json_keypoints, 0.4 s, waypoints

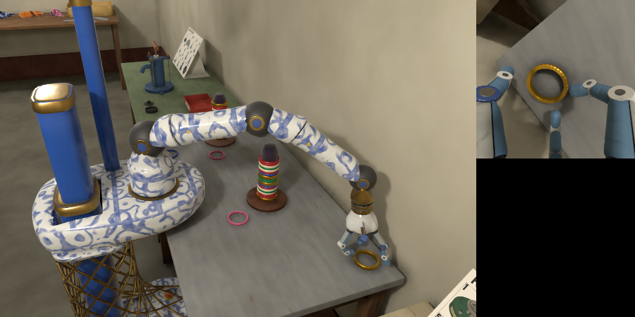R 614 -358 28, 9 -15 -98, -47 87 -18, 79, tips 0 -79 147, 28 16 133, -28 16 133. Base. Camera -9 -990 837, 29 80 -52, 95 -33 2
{"arm": {"points": [603.4, -340.3, 145.7, 637.6, -401.2, 36.4, 591.3, -315.7, 18.9], "thumb": [0.0, -78.8, 146.7], "index": [27.5, 15.7, 132.7], "middle": [-27.6, 15.7, 132.8]}, "base": [0.0, 0.0, 0.000]}

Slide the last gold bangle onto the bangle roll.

{"arm": {"points": [603.1, -340.6, 122.8, 637.3, -401.8, 13.5, 590.8, -315.7, -4.1], "thumb": [0.0, -79.5, 145.9], "index": [27.6, 15.7, 132.0], "middle": [-27.6, 15.8, 133.2]}}
